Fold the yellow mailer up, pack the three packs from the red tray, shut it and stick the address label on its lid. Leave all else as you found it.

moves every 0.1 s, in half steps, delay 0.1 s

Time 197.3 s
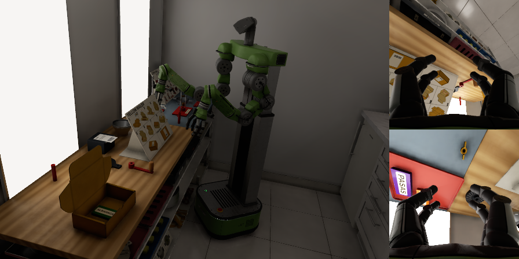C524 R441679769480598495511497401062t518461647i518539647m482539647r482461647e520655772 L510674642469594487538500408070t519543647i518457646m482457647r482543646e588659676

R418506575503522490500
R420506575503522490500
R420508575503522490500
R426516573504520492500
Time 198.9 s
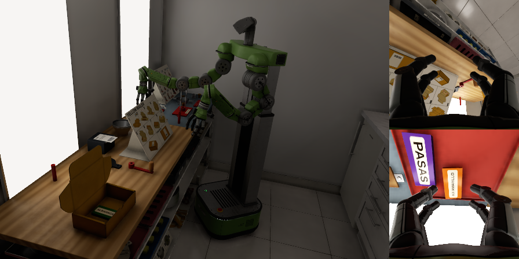C524 R411693797494600501483500401062t518461647i518539647m482539647r482461647e490642784 L510674642469594487538500408070t519543647i518457646m482457647r482543646e588659676

hold
R504528499e497522499
R506558498e504532499
R506568498
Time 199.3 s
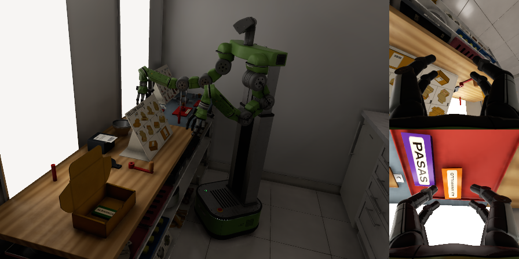C524 R412697797495600501483500401062t518461647i518539647m482539647r482461647e491646784 L510674642469594487538500408070t519543647i518457646m482457647r482543646e587660676

R502548499
R504534499
R504520499500500500500
R504510499
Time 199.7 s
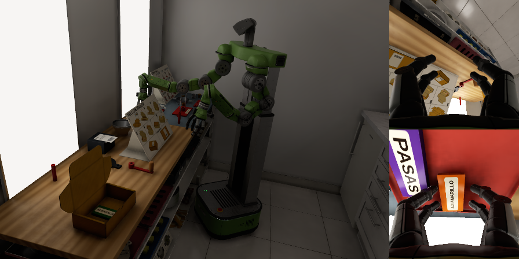C524 R412706796495600501483500401062t518461647i518539647m482539647r482461647e491648783 L510674642469594487538500408070t519543647i518457646m482457647r482543646e587659676

hold
hold
Rt500503500i500497500m500497500r500503500
Rt500505500i500495500m500495500r500505500
hold
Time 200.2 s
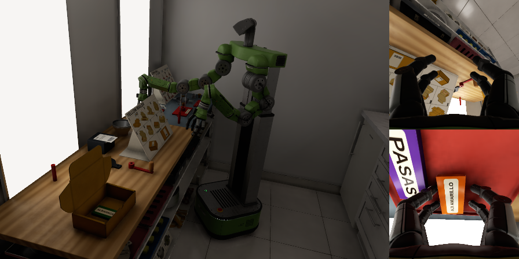C524 R412707796495600500483500401060t518462647i518538647m482537647r482463647e491648783 L510674642469594487538500408070t519543647i518457646m482457647r482543646e587659676

Rt500506500i500495500m500495500r500505500
Rt500506500i500495500m500495500r500505500
Ri500495500m500495500r500505500
Rt500506499i500495500m500495500r500505500
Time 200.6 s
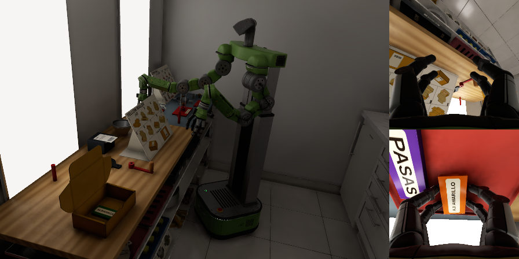C524 R412707797495600501483500401052t518467647i518535647m482532647r482467647e491648783 L510674642469594487538500408070t519543647i518457646m482457647r482543646e587659676

Rt500507499i500495500m500499500r500501500
Rt500501500i500495500
Rt500501500i500499500m500498500r500502500
Rt500507498i500491498m500489497r500510498
Rt500513496i500484496m500481495r500518495
